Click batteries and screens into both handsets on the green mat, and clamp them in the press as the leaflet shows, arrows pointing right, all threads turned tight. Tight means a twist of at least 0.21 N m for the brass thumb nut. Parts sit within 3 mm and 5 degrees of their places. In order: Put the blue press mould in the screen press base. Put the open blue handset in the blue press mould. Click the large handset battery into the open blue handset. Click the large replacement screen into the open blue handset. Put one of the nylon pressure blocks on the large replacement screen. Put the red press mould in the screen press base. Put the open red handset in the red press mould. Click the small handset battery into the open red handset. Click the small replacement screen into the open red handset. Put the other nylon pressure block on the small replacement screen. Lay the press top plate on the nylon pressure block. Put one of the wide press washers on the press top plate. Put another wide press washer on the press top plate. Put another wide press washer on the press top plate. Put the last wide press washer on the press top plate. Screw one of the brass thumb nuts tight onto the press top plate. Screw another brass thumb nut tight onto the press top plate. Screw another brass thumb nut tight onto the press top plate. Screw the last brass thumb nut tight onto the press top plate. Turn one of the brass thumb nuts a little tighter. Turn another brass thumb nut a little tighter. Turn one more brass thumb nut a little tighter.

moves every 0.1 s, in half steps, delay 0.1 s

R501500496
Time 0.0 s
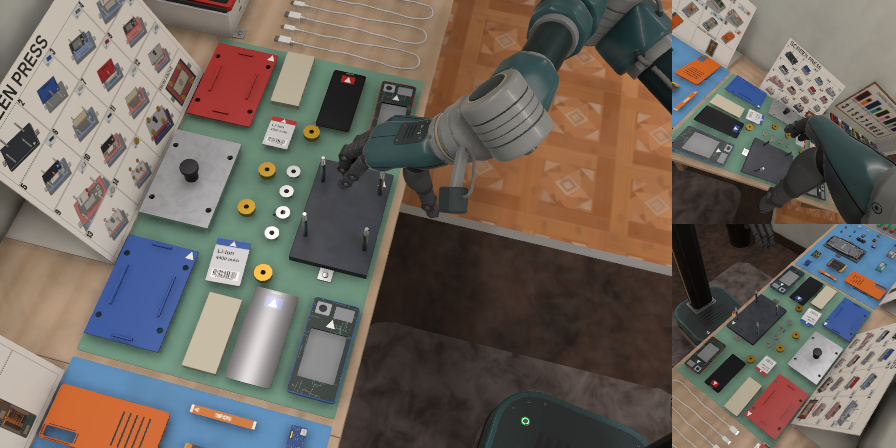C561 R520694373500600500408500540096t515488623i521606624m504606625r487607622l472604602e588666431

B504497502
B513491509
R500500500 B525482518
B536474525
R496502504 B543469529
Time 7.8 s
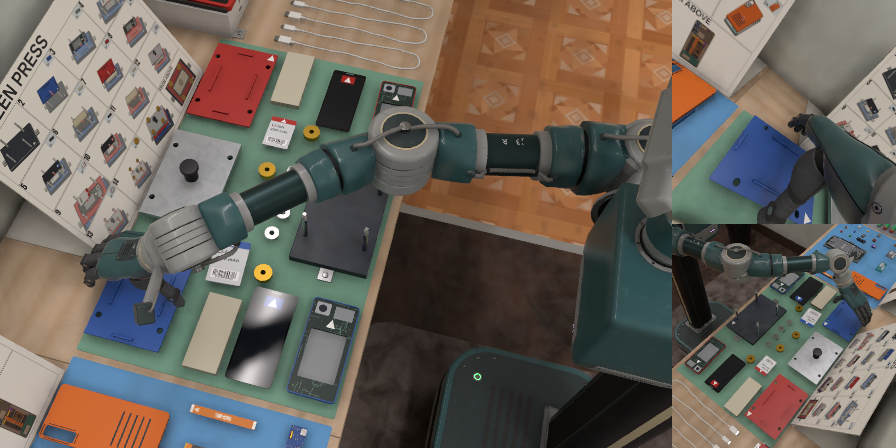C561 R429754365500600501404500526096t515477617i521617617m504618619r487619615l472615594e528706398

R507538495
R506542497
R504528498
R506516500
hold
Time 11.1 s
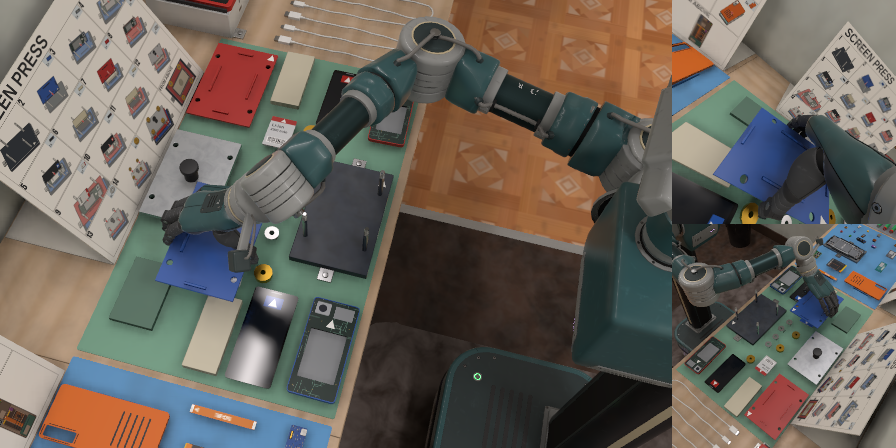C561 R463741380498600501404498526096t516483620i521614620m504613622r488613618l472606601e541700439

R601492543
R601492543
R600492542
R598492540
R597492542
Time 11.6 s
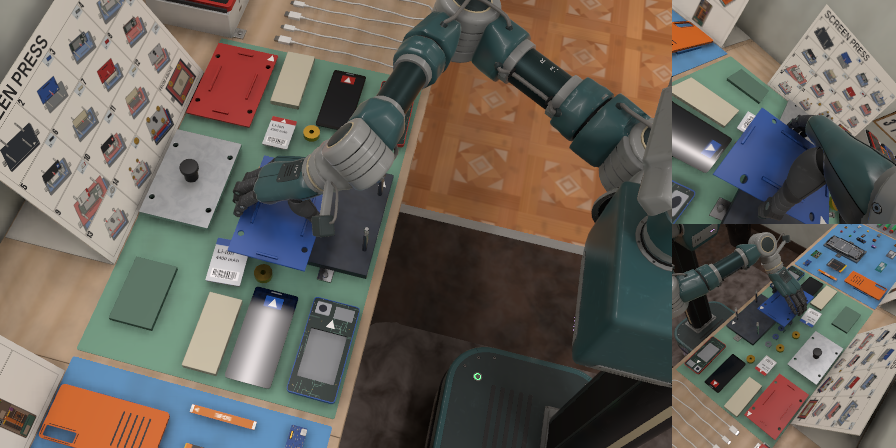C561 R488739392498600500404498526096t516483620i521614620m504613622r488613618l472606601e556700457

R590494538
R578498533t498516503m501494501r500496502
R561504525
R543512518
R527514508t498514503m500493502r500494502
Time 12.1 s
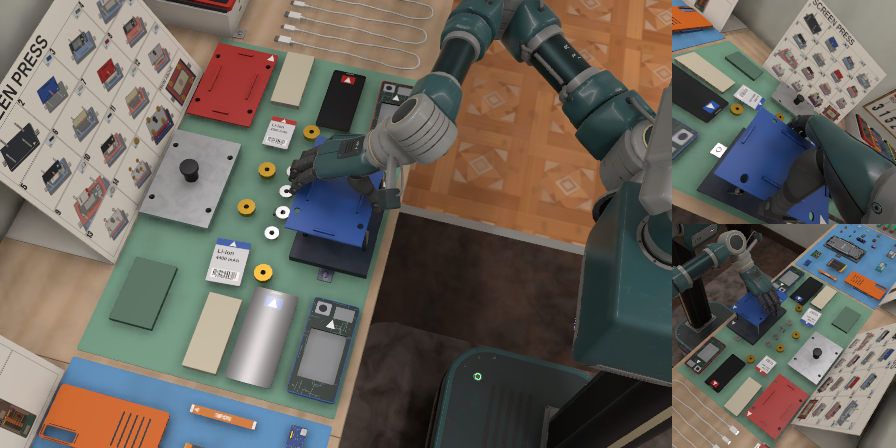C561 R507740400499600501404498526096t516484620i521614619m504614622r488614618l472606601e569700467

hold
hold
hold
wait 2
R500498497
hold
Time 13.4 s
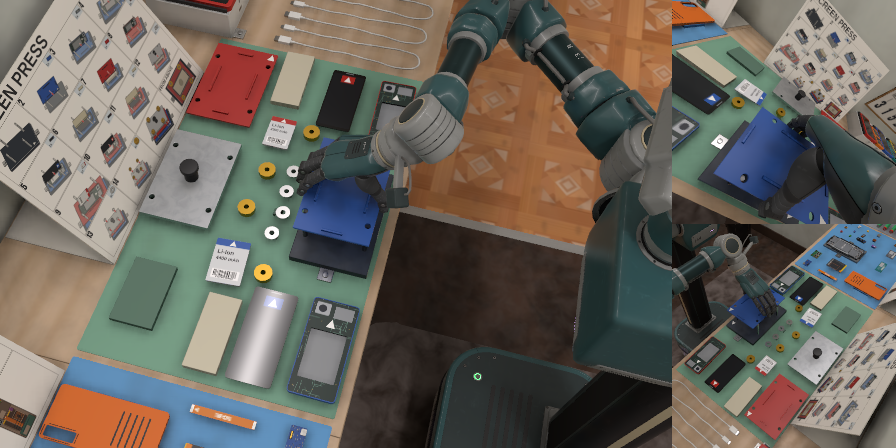C561 R507742401499600499403499525096t516484620i521614619m504613622r487613618l472606601e571702468

R503518497
R503516497
R501512499
R501510499
R503508497
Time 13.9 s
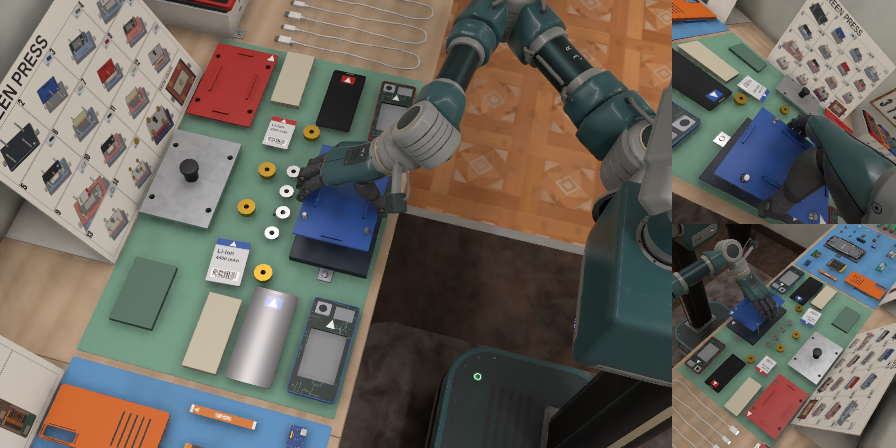C561 R507746401499600499403499525096t516484620i521614619m504613622r487613618l472606601e571704469

R503506497t497514503m501493501r501493502
R501504499
R501504499
hold
hold
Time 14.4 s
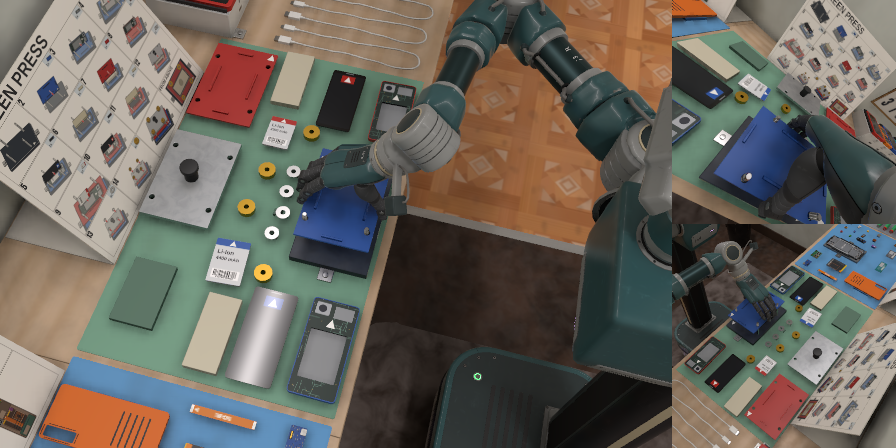C561 R507748401499600499403499525096t516483620i521614619m505613622r488613618l472606601e572705469

hold
R499498499506500497500
R497496500510502495500
R497496497510500495500
R498496496
R500498494
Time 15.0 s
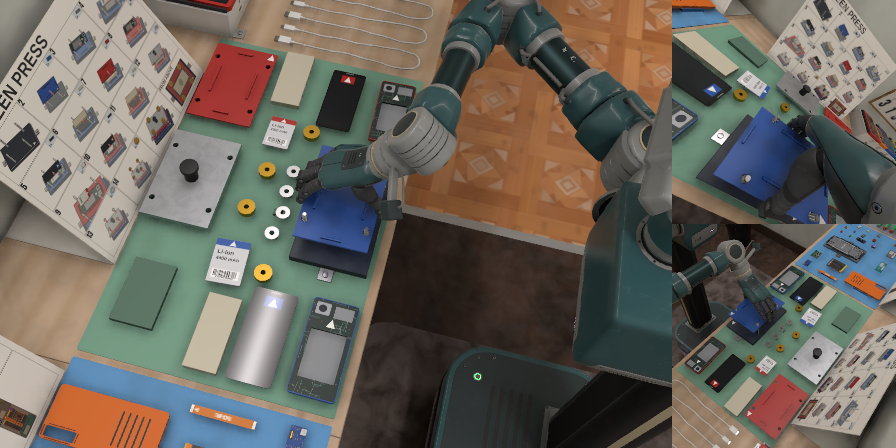C561 R507747401502600504403501525096t515483620i521614619m505613622r488613618l472606601e569704467

R503498494
R504498496
R506498497
hold
R506498500
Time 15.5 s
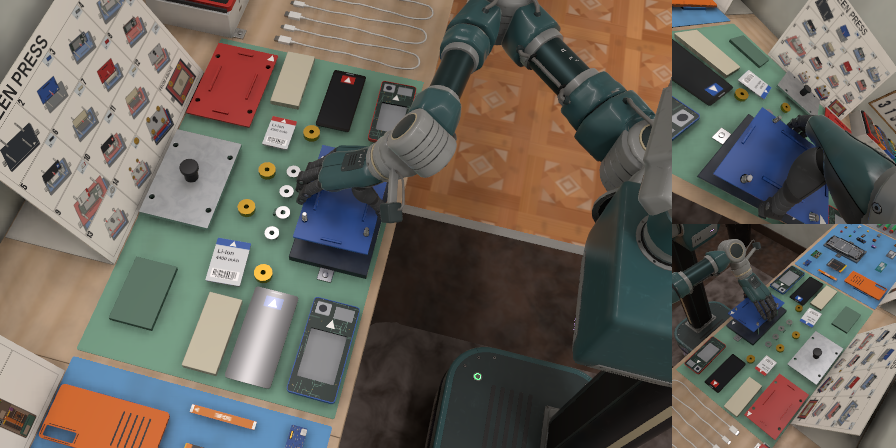C561 R507747401501600504403500525096t515483620i521614619m504613622r488613618l472606601e569704467

R504498501
R501498501
R501500499
R500502497
hold
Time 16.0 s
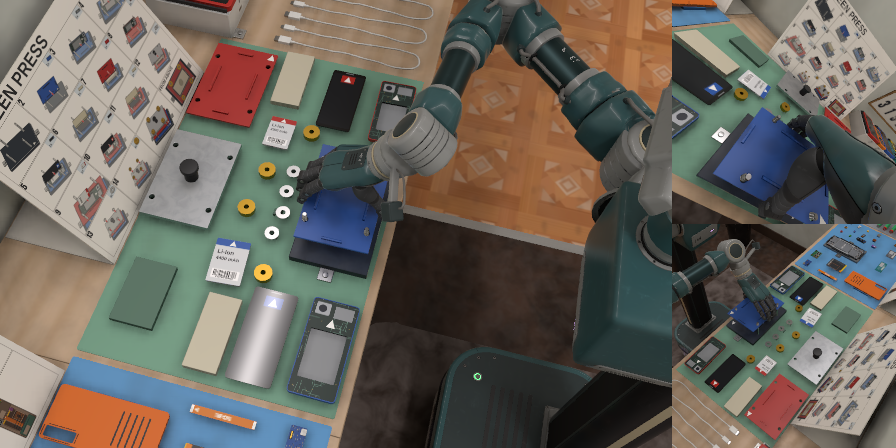C561 R507747401501600504403500525096t516483620i521614619m505613622r488613618l472606601e569704467

R500500497
hold
hold
R501496496494502503500
R500494494492502506500
R501496496493500505500
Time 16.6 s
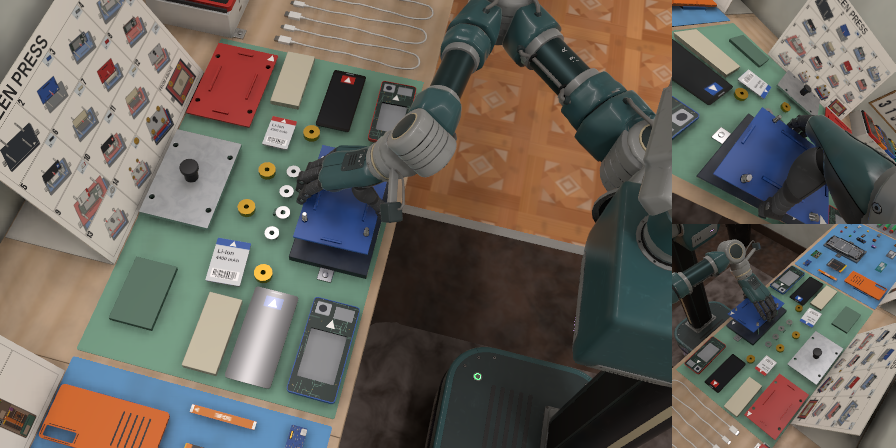C561 R507747401500600502403500526096t515483620i521614619m505613622r488613618l472606601e570704468

R504498496
R506498497t499513503i500492502m499493501
R504498498500498500500
R504498501
R503498503500500500500
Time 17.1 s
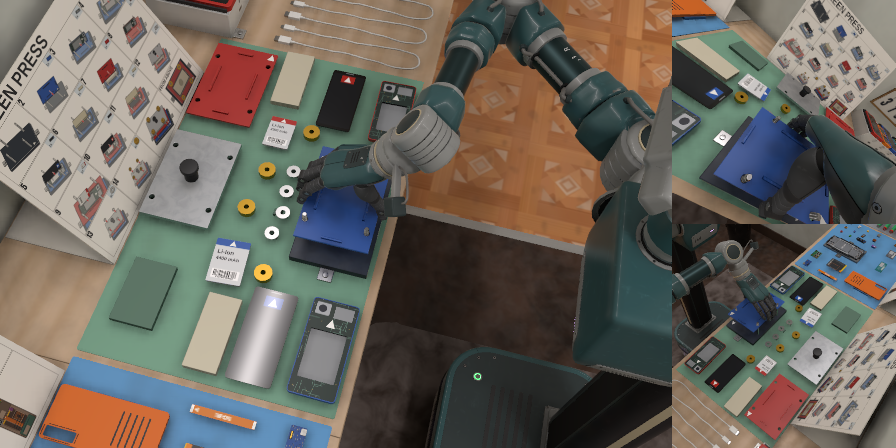C561 R507747401499600499403499525096t516483620i521614619m504613622r488613618l472606601e571705469

R501498501500502500500
R499500499
R497500497501502501500
R497500497
R501500496
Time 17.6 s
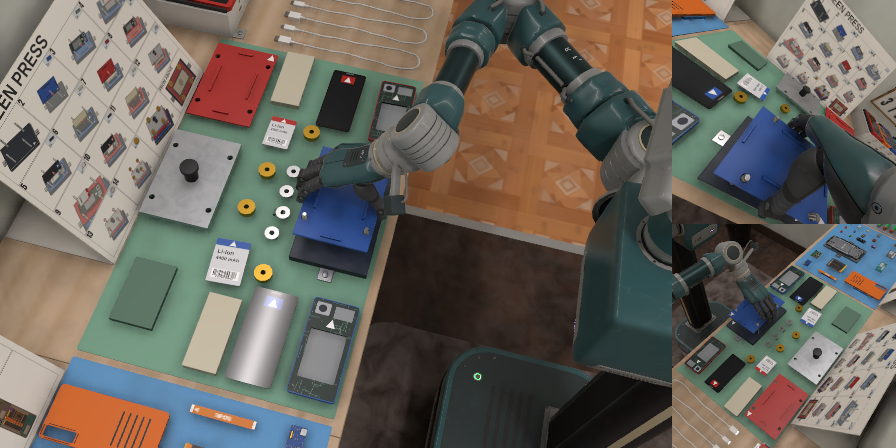C561 R507747401499600500403499526096t516483620i521614619m504613622r488613618l472606601e571705468

R503502497500500500500
hold
hold
hold
R501508496
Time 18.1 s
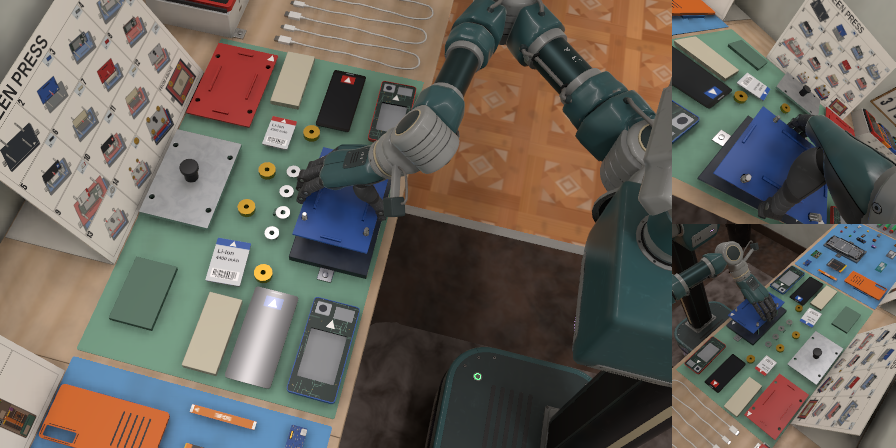C561 R507748401499600499403499526096t516483620i521614619m504613622r488613618l472606601e571705468

R501518496
R501526496501500499500
R501526499
R501528499503500500500
R501528499503500500500t497513503m501494502r500493503
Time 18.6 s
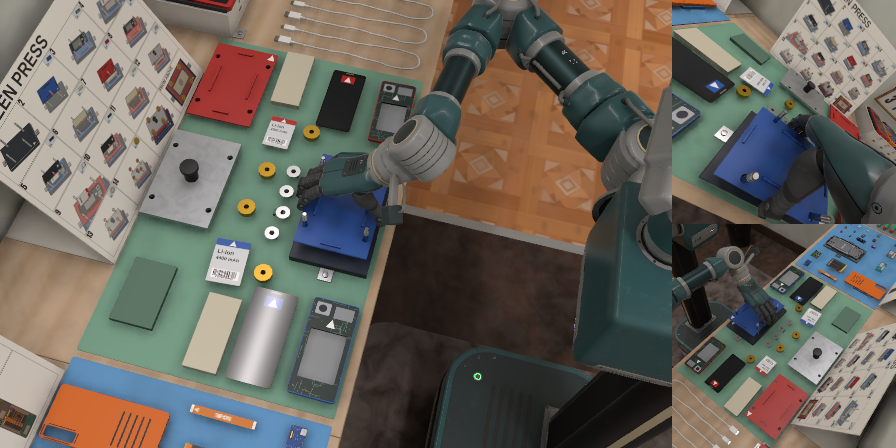C561 R507754401499600500403499526096t516483620i521614619m504613622r488613618l472606601e571708468

R501524496
R500518497501500499500
R501510499m500494501r500491503
hold
hold
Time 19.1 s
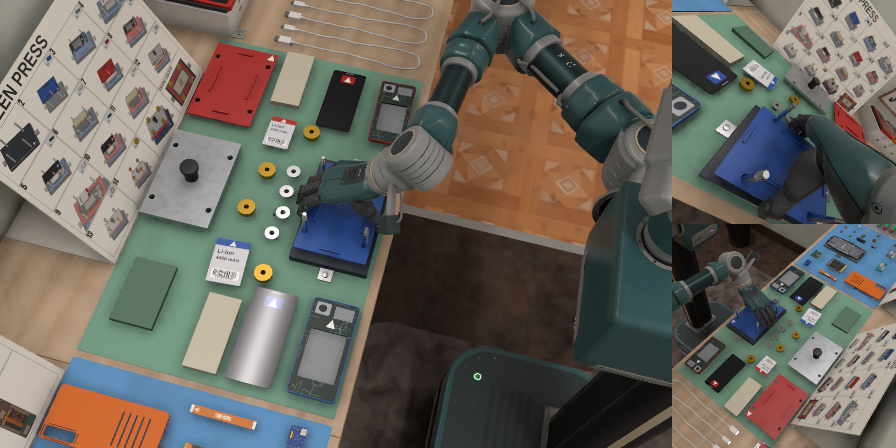C561 R507758401500600501403499525096t516483620i521614619m504613622r487612619l472606601e570710468

Rt498507502i500496502m500497501r500496502
Rt500501500i501500500m500500501r501500500
Rt500499499i500501499m500501499r500501499l500501499
Rt500498499i500502499m500501499r500502499l500502499
Rt500498498i500502498m500502498r500502498l500504497
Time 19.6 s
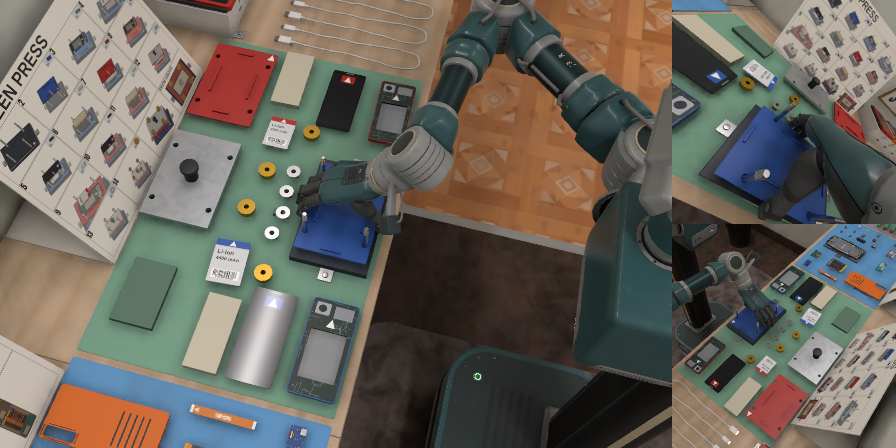C561 R507758401500600501403499525096t516481619i521615618m504615621r487614618l472605602e570710468

Rt499497499i500503498m500503498r500503498l500504497
Rt500494497i500505497m500507495r500507495l500509493
Rt498494497i500504498m500505496r500506496l500508494
Ri500501500m500503498
Rt500498499r500501499l499505496
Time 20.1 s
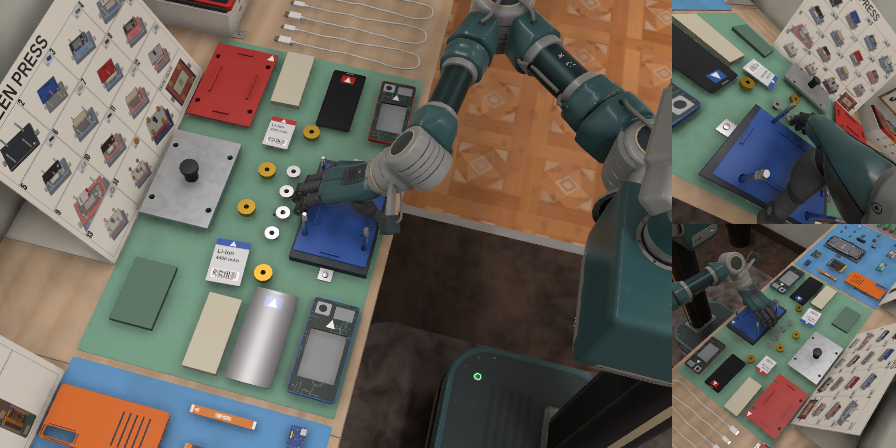C561 R507758401500600501403500526096t514474616i521620615m504621616r487621613l473614595e570710468

R501492496t501499499l499504497
R501478496m500499500
R500460497
R501442499
R501434499
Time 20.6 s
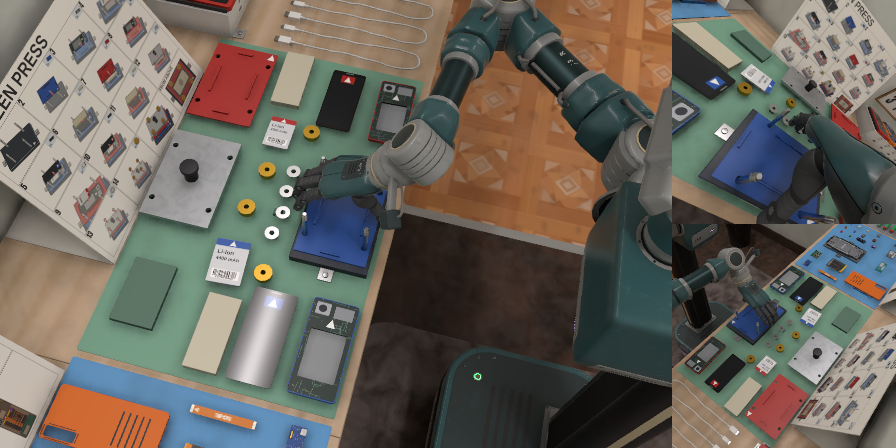C561 R507751401500600501403500526096t515473615i521619616m504620616r487621613l472616593e570707468

R501434499
R500442497
R500452497
R503470497
R503486497
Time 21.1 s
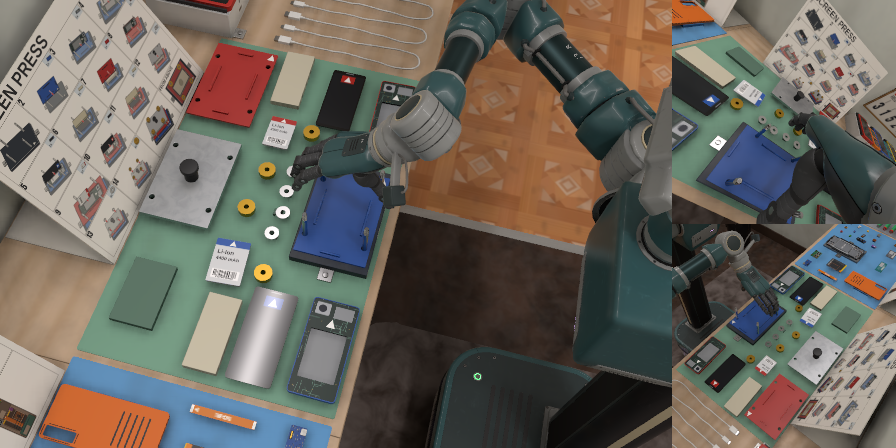C561 R507738401500600501403500526096t515473615i521619616m504620616r487621613l472616593e569700467

hold
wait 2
Rt500502501i500499501m500500501r500498501
Rt501505504i501494505m500496503r500476505l500493505
Rt501510506i502489507m501491506r501437494l503460513
Rt501512507i502487507m502488507r502425467l506430495
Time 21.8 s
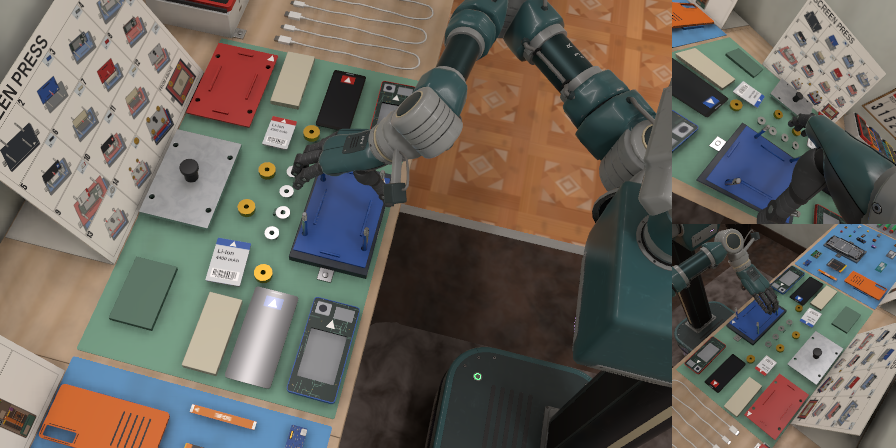C561 R507738401500600501403500526096t516478618i522615620m504617619r487594618l473605602e569700467

R501498499t500510505m502490506r502446450l506432465
Ri501496502r501478463l504463454
Rt499502501r501496485l501491470
Rr501500498l501500491
Rr501500498l501500498
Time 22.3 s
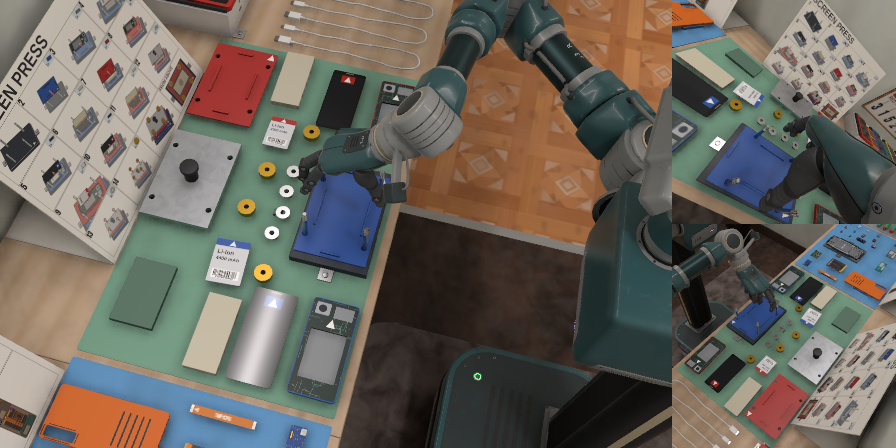C561 R507737401500600501403500526096t515487623i524606624m506607625r490540571l479538562e570700467

Rl501500498
R501498493t500503501i500494501m500497500r500500496l500501497
R499488477t500505501i500492501m500495500
R496480456i500493501m500495500
R494488430t500504501m500495500r500500499
R491504408501500501500t500505500m500495500
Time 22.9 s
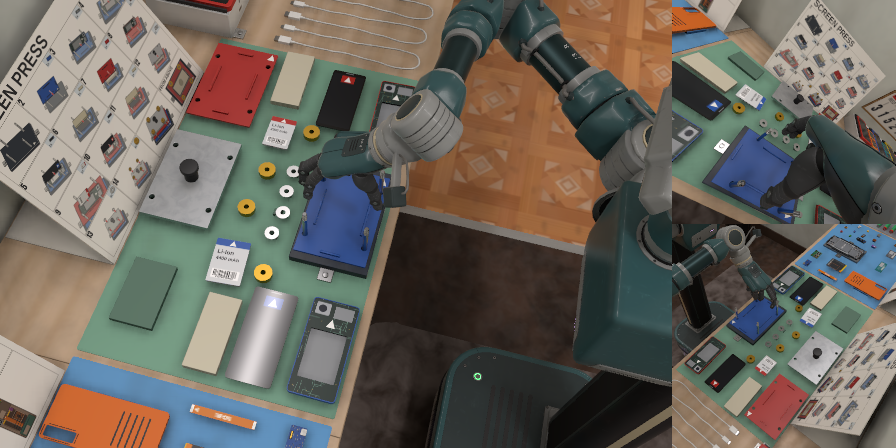C561 R506735395500600501403500526093t515492624i524598625m506602625r490540567l479539559e562698462

R489516396t500511502i500495500r500500498
R489520393t500502500i500499500m500498500r500500499
R490520391499502501500t500499500i500501500
R490522391
R490524394
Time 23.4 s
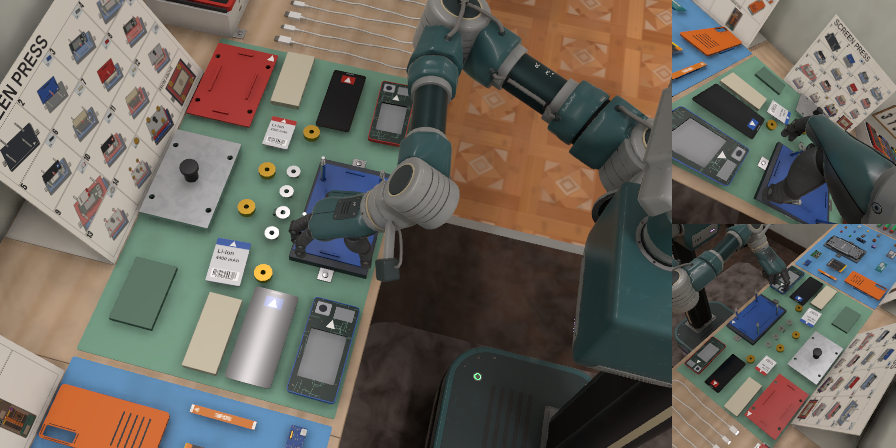C561 R503739368499600501404499526085t515497625i524597626m506598625r490540566l479539559e542698441

R489526401500500503500
R491532417
R495538437
R499540459
R499536477
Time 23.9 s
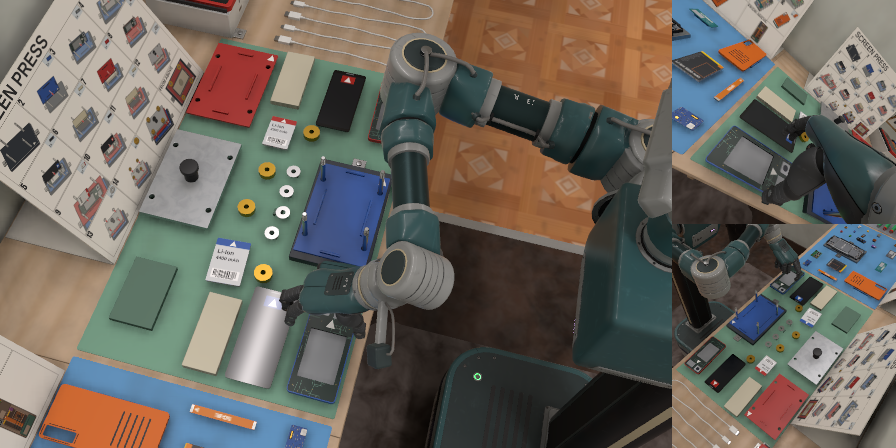C561 R500749346498600501404498526087t515496625i524598626m506598625r490540566l479539559e533701423

R501522490
hold
hold
R501518499
R501536499
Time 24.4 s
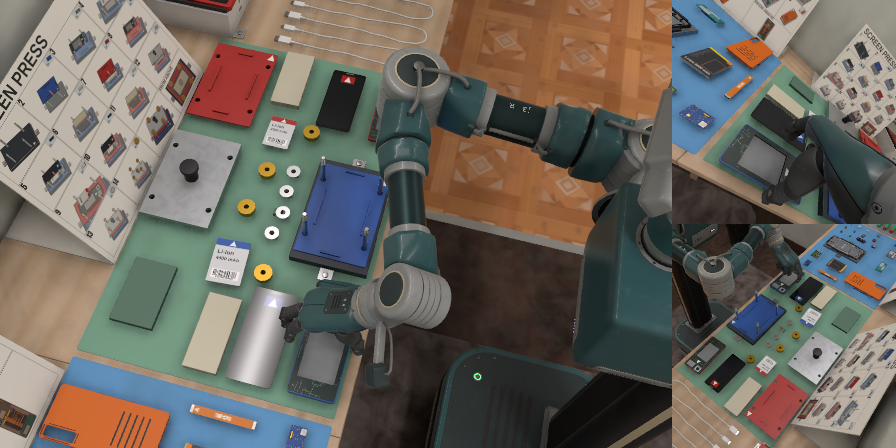C561 R500753345498600501404498526087t515496625i524598626m506598625r490540566l479539559e532703422

R501540499
R501528499
R503516497
hold
hold
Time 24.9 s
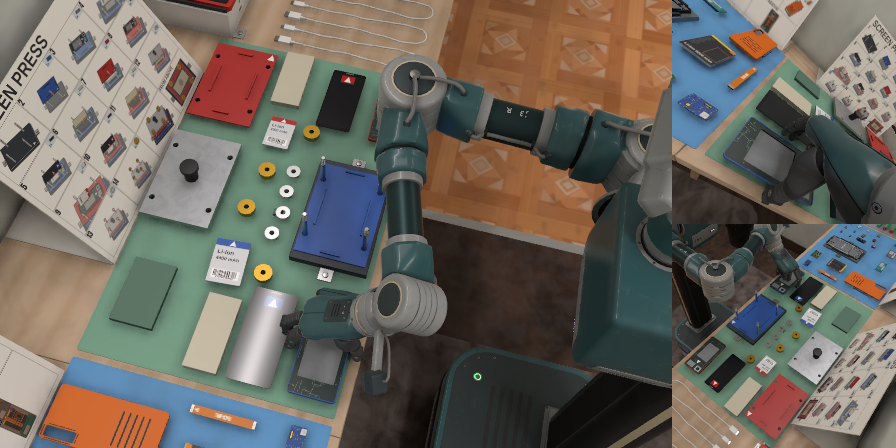C561 R500759345498600501404498526087t515496625i524598626m506598625r490540566l479539559e532707422

hold
Rt500504500i500496500m500495500
hold
Ri500496500m500495500
Rt500503500i500496500m500495500
Rt500504500i500496500m500495500
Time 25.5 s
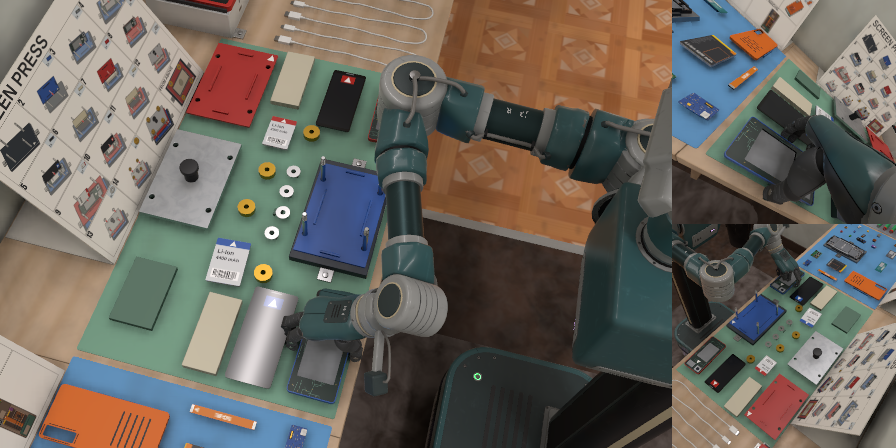C561 R500759345498600501404498526077t515500625i524593626m506592625r490540566l479539559e532707422

Ri500496500m500495500
Rt500503500i500496500m500501500
Rt500498500i500496500m500501500
Rt500502500i500499500m500498500
Rt500511500i499496500m500493499r500501498l500500498
Rt501520500i499493500m500490499r500500497
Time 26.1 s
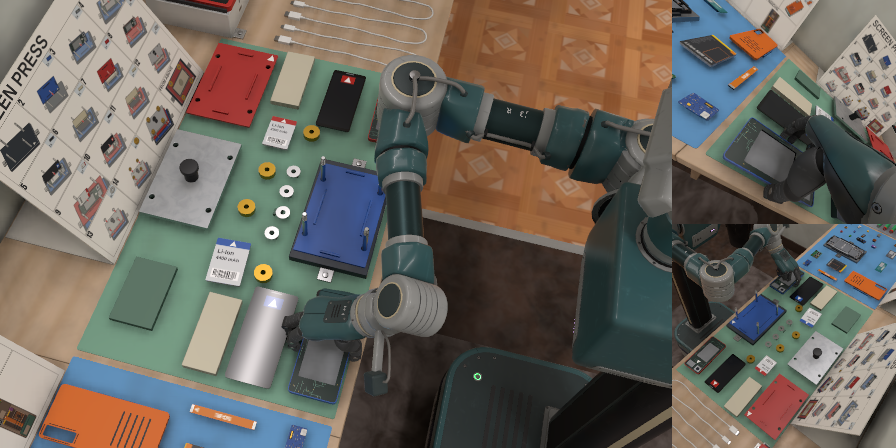C561 R500759345498600501404498526070t515503625i524589626m506588625r490540565l479539558e532707422

Rt501521499i499491500m500490499l501500497
Rt501522499i500490500m500489499r500500497
Rt500521499r500500497l501501498
Rl500500498
Rr500500497l500500498
hold
R501492499r500501497l500501498
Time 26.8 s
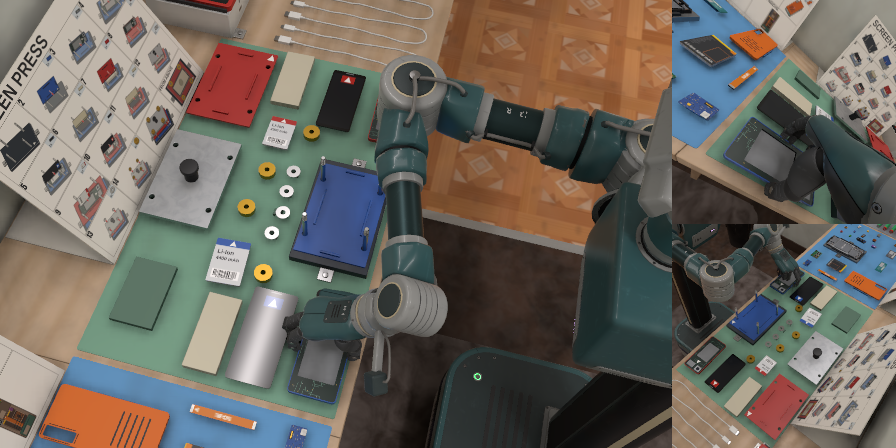C561 R500759345498600501404498526069t515505625i524588626m506588625r490540560l479540554e532707422

R501480499
R501460499
R501440499r499501499l500501498
R502422504
R502410513e513426512
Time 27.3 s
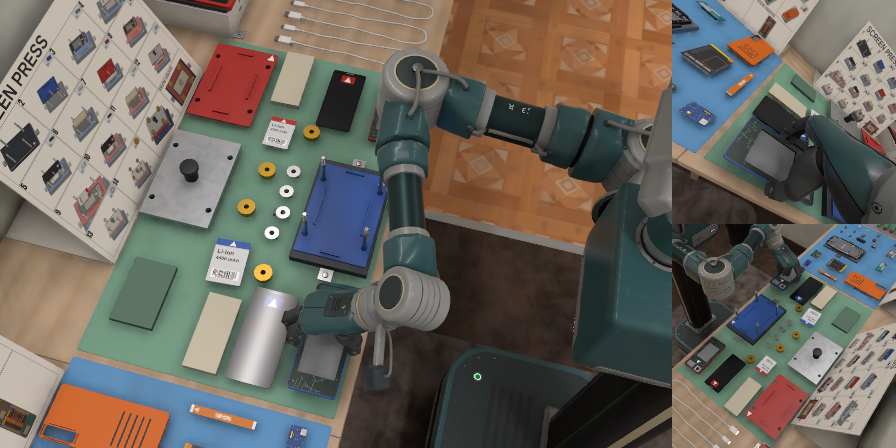C561 R500750345498600501404498526069t515505625i524588626m506588625r490541557l478541552e533700422

R506422535t501521499i499490500r500501499e525428536
R511450569503500500500e534458563
R513476596504500498500
R514486604506500497500
R512488603
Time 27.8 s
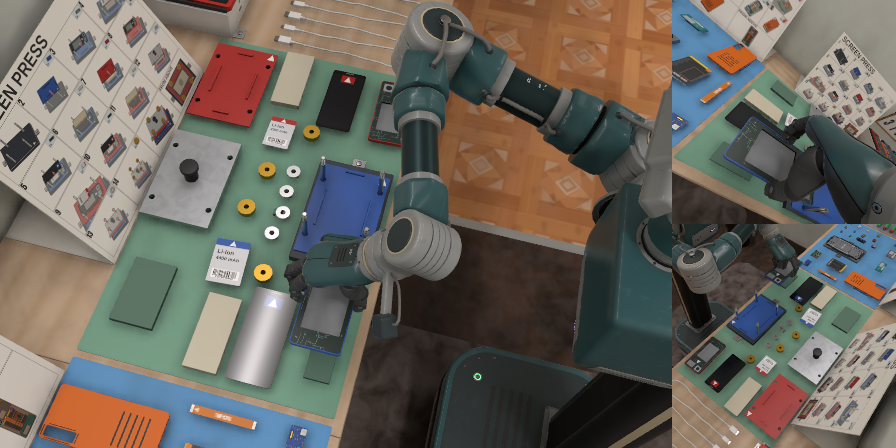C561 R502736361499600503404498526069t515505625i524588626m506588625r490542556l478541551e542690439

R512486600506500500500
R514486598506500500500
R514484598507500498500
R514486601
R514486601504500498500
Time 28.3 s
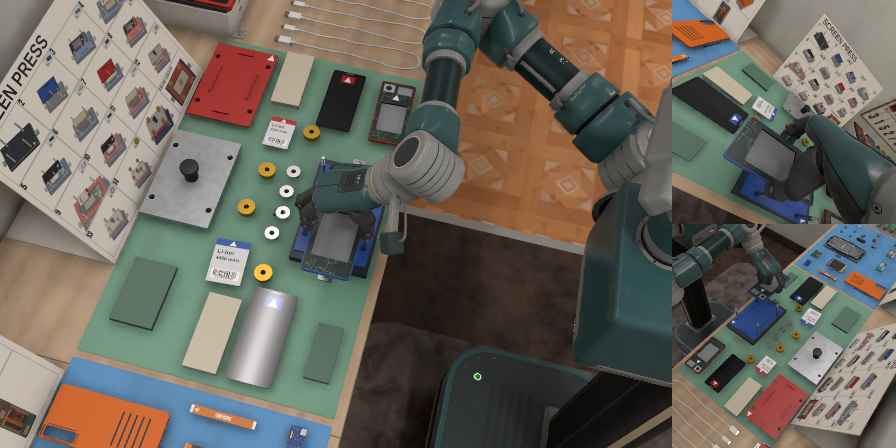C561 R505733389500600507403498526069t515505625i524588626m506588625r490542556l478541551e560691459

R511510583504500498500
R507548549
R502576518
R500576503
R501564499
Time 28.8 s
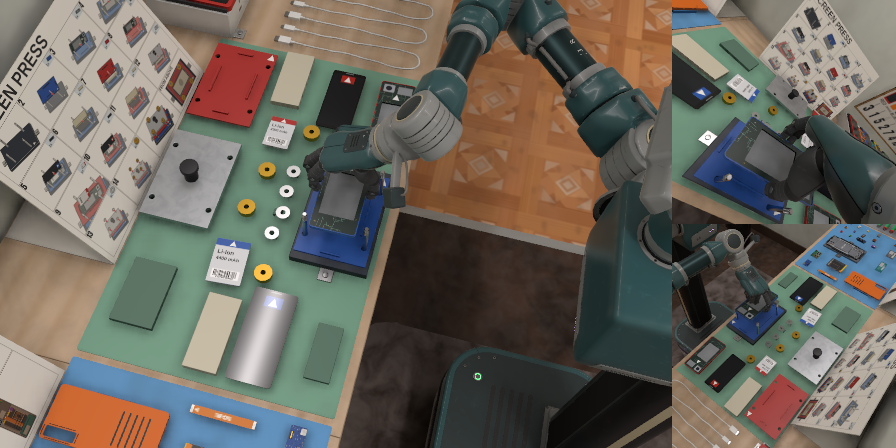C561 R507742404501600509403499526069t515505625i524588626m506588625r490542556l478541551e570699467

R503550497501502501500
R503532497
hold
hold
hold
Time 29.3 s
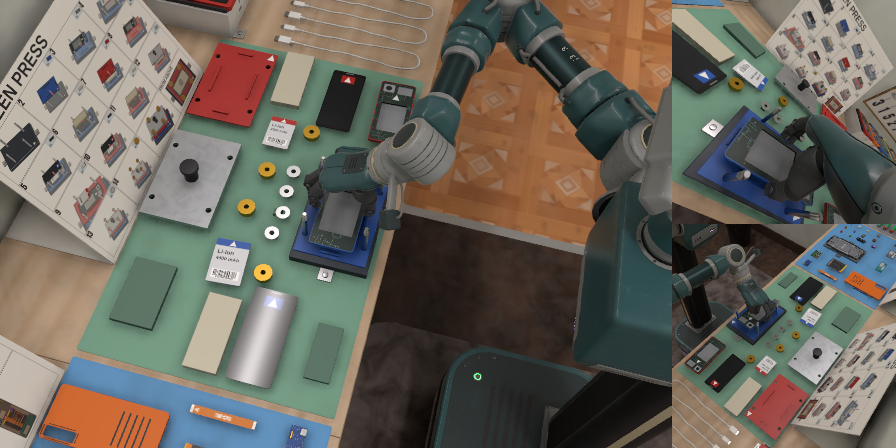C561 R507752404500600510404498527069t515505625i524588626m506588625r490542556l478541551e569703467

R501502499501500499500t502521499r500501499
R503508497504500498500
R503510497
R503510497
R501508499
R501506499
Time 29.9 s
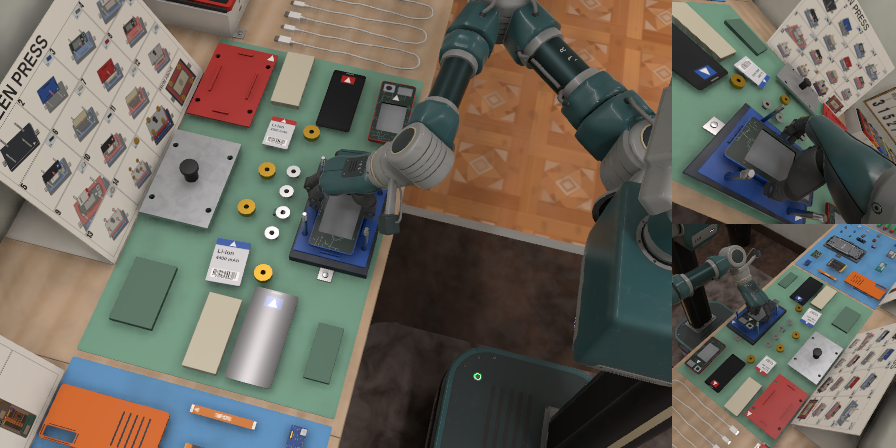C561 R507754404501599511404498527069t516504625i524588626m506588625r490543556l478541551e568704467

R500502497
hold
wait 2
Rt500510500i500495500m500494500
Rt499500500i500499500m500499500
Rt500499500i500501500m500501500
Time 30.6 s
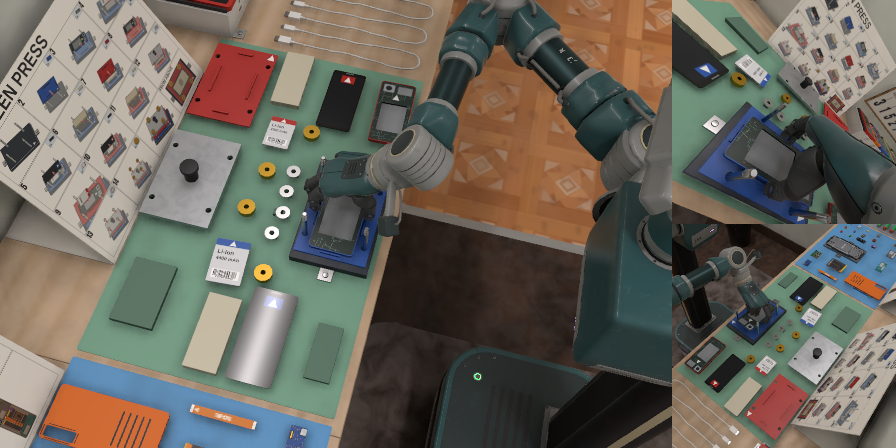C561 R507755404501599511404498527070t516504625i524589625m506588625r490543556l478541551e568704467

Rt500499500i500502500m500502500
Rt500499500i500503500m500503500
Rt500498500i500503500m500503500
Rt500495500i500506500m500506500r500498504l500500502
Rl500499503
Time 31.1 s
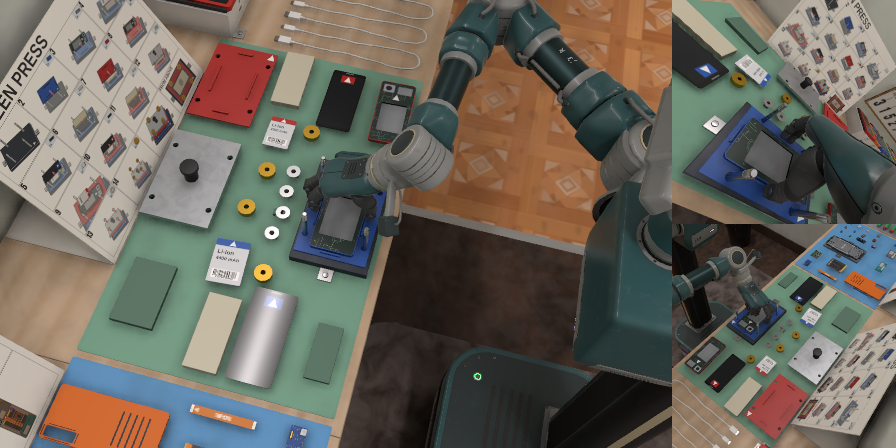C561 R507755404501599511404498527076t516501625i524592625m506592625r490543556l478541551e568704467

Rt499497500r500498507l501498506
Rr500499505l500499504
R503490497r500500504l500500503
R503474497r500500502l500500502
R503462497r500500502
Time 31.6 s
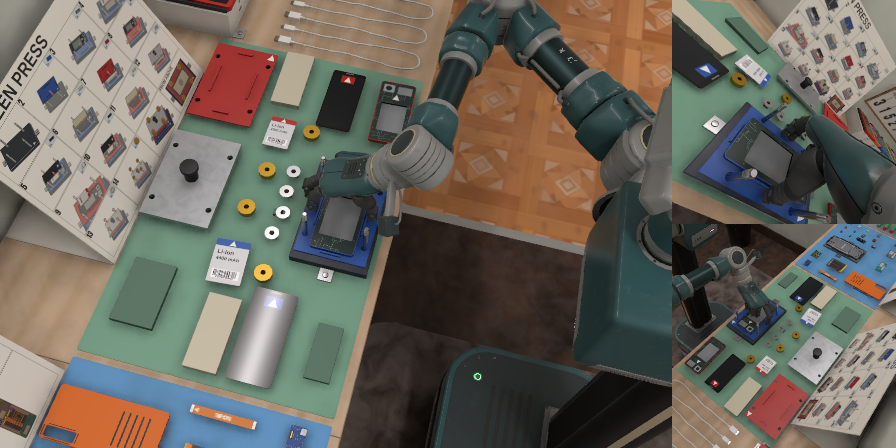C561 R507753404501599511404498527084t515497625i524596626m506596625r490541563l478540557e568703467

R503458497r500500502l500500502
R501466499l500500501
R501482499r500500501
Rl501499501
hold
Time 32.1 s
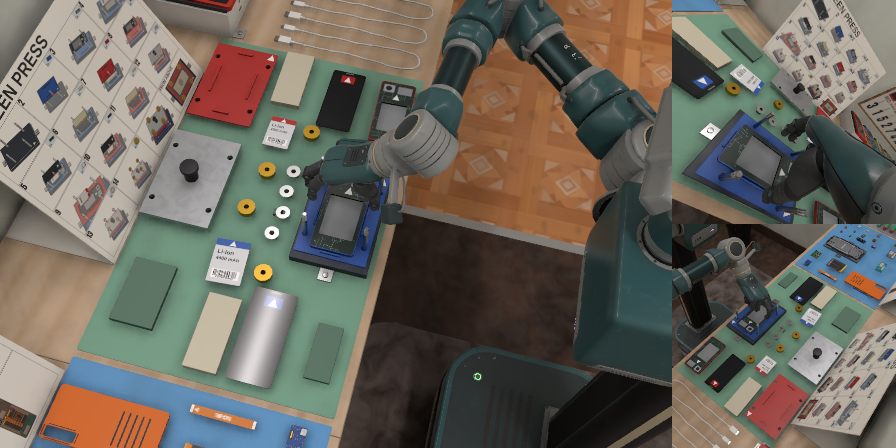C561 R507746404501599511404498527084t515497625i524596626m506596625r490540566l479539559e569700467

hold
R484486491t500504500i500495500m500495500
R465474482497498500500
R442468475t500504500m500495500
R428470470496496502500t500504500i500496500m500496500
R418468466494494503500t500504500
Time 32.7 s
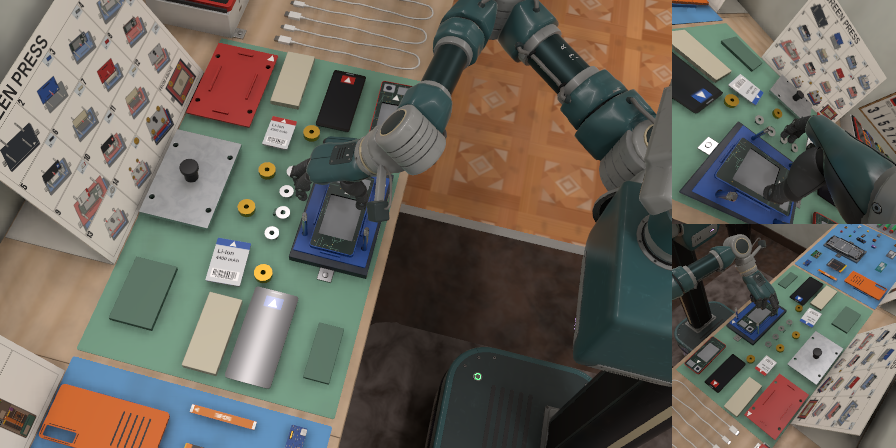C561 R496741400501600509403499525074t515502625i524591625m506590625r490540566l479539560e562697462

R413468465493494502500t500504500e455484460
R412468464493496502500t501519500i499491500m500490499r500500498l500501498
R410470462494496503500t500503500i500498500m500498500r499500500l500501500
R410482462493494505500t500498500i500501500m500501500r500500501l500500501
R413500465493494505500r500500501l500500501
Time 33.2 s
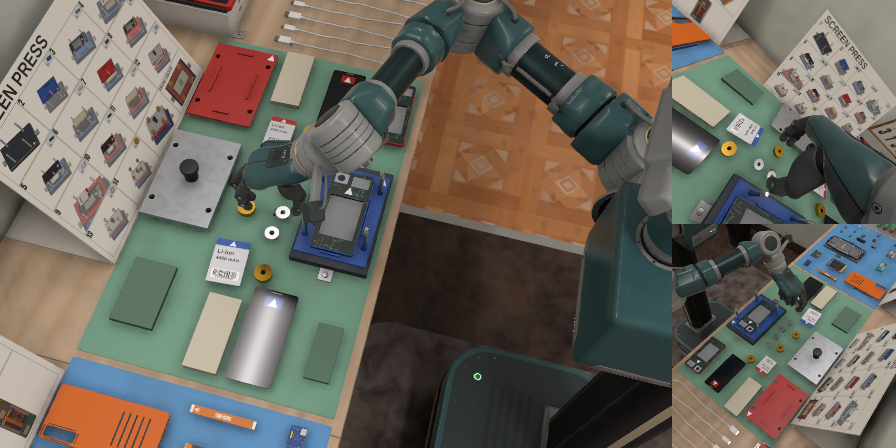C561 R476734392500600504402499521057t516513625i523584626m506584625r490540565l479540559e549694450

R432534474m500503500
R455562481497498503500
R480574490
R496568496
R503556497
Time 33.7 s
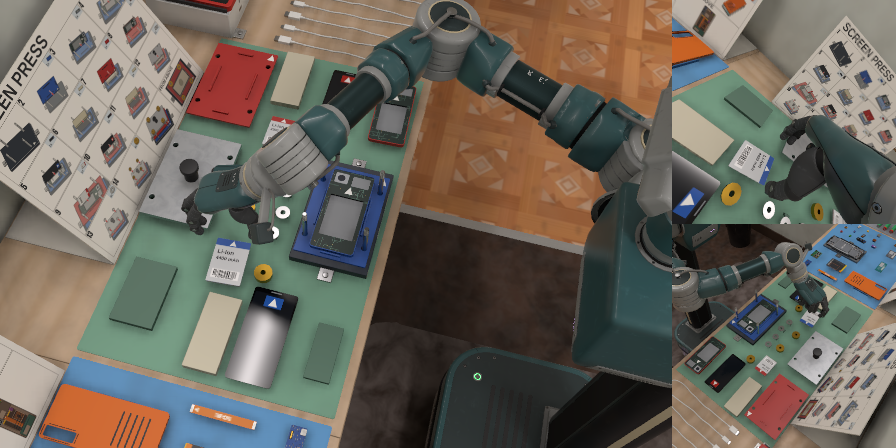C561 R462746387499600501402499519067t515506625i524588626m506588625r490540566l478539559e544702444

R503542497
R501522499
R501508499
hold
hold
